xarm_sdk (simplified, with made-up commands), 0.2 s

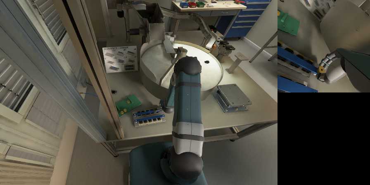R 494 -73 59, 0 -5 -100, 99 -14 0, 21, tips 16 28 124, 24 64 125, 7 64 125. Base. Camera 15 167 919, 62 -5 -79, -8 -100 0
arm.set_servo_cartesian([494.3, -72.8, 59.1, 179.7, 2.6, 82.2])
arm.set_gripper_position(189)
arm.move_thumb(16.0, 27.5, 124.0)
arm.move_index(24.2, 63.6, 125.0)
arm.move_middle(6.9, 64.2, 125.5)
base.move(0.0, 0.0, 0.0)

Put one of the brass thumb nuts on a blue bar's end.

arm.set_servo_cartesian([494.3, -73.4, 76.0, 179.7, 2.8, 82.5])
arm.set_gripper_position(344)
arm.move_thumb(15.5, 18.5, 124.0)
arm.move_index(24.1, 74.2, 125.0)
arm.move_middle(6.9, 74.7, 125.6)
base.move(0.1, 0.0, 0.0)
